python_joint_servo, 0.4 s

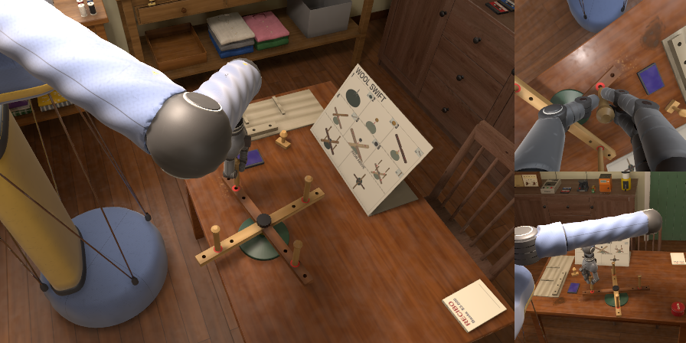R joints 84 59 -117 121 -61 -19 91, 550 -336 937, 2 4 -100, 55 83 5, 3, tips 0 -13 177, 15 10 178, -15 14 178. Torso joints 929. Base. Camera 339 -1143 1917, 21 61 -77, 95 -32 1
arm.servo_j([1.468, 1.029, -2.038, 2.113, -1.060, -0.327, 1.591])
arm.gripper.move(0.003)
arm.move_thumb(0.000, -0.013, 0.177)
arm.move_index(0.015, 0.010, 0.178)
arm.move_middle(-0.015, 0.014, 0.178)
torso.move(0.929)
base.move(0.000, 0.000, 0.000)

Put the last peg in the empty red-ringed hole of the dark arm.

arm.servo_j([1.452, 1.021, -2.039, 2.098, -1.052, -0.325, 1.584])
arm.gripper.move(0.000)
arm.move_thumb(0.000, -0.008, 0.174)
arm.move_index(0.015, 0.009, 0.178)
arm.move_middle(-0.015, 0.007, 0.175)
